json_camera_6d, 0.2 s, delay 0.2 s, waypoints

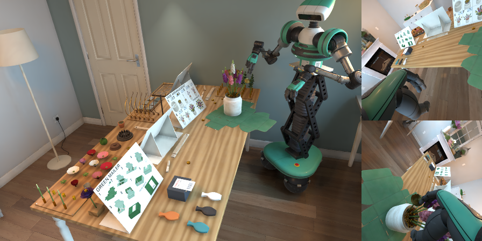R 575 -411 2189, -19 78 59, -36 50 -78, 63, tips 15 8 124, 24 86 125, 6 86 125, -10 40 66, -21 39 59. L 740 -146 1778, 9 86 50, 93 -25 26, 28, tips 15 -25 124, 24 -68 126, 6 -69 125, -10 -40 66, -21 -39 60. Base. Camera 1152, -9 -86 -50
{"right": {"position": [0.575, -0.411, 2.189], "rotation": [0.911, 0.368, -0.185, -0.363, 0.504, -0.784], "gripper": 0.063, "thumb": [0.015, 0.008, 0.124], "index": [0.024, 0.086, 0.125], "middle": [0.006, 0.086, 0.125], "ring": [-0.010, 0.040, 0.066], "little": [-0.021, 0.039, 0.059]}, "left": {"position": [0.740, -0.146, 1.778], "rotation": [-0.346, -0.444, 0.826, 0.934, -0.248, 0.258], "gripper": 0.028, "thumb": [0.015, -0.025, 0.124], "index": [0.024, -0.068, 0.126], "middle": [0.006, -0.069, 0.125], "ring": [-0.010, -0.040, 0.066], "little": [-0.021, -0.039, 0.060]}, "base": [0.000, 0.000, 0.000]}

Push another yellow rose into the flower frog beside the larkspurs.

{"right": {"position": [0.544, -0.435, 2.335], "rotation": [0.795, 0.352, -0.494, -0.607, 0.462, -0.647], "gripper": 0.064, "thumb": [0.015, 0.007, 0.124], "index": [0.024, 0.086, 0.125], "middle": [0.006, 0.086, 0.125], "ring": [-0.010, 0.040, 0.066], "little": [-0.021, 0.039, 0.059]}, "left": {"position": [0.740, -0.146, 1.778], "rotation": [-0.344, -0.444, 0.827, 0.934, -0.248, 0.256], "gripper": 0.028, "thumb": [0.015, -0.025, 0.124], "index": [0.024, -0.068, 0.126], "middle": [0.007, -0.068, 0.125], "ring": [-0.010, -0.041, 0.066], "little": [-0.021, -0.039, 0.060]}, "base": [0.000, 0.000, 0.000]}
